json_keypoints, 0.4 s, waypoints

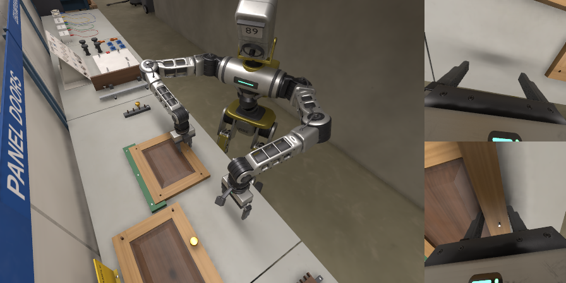R 374 -181 27, -1 0 -100, -89 46 1, 50. L 564 180 113, 0 0 -100, -46 -89 0, 110. Base. Camera 915 279 825, -59 -33 -73, -50 87 1
{"right": {"points": [374.5, -181.8, 147.4, 404.7, -197.6, 27.1, 342.4, -165.2, 27.7]}, "left": {"points": [564.3, 180.3, 233.2, 534.4, 122.5, 113.2, 594.2, 237.9, 113.1]}, "base": [0.0, 0.0, 0.000]}

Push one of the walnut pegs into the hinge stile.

{"right": {"points": [374.4, -182.1, 149.1, 411.7, -201.9, 29.1, 336.9, -162.8, 29.1]}, "left": {"points": [564.7, 179.9, 233.1, 534.8, 122.1, 113.1, 594.6, 237.5, 113.1]}}
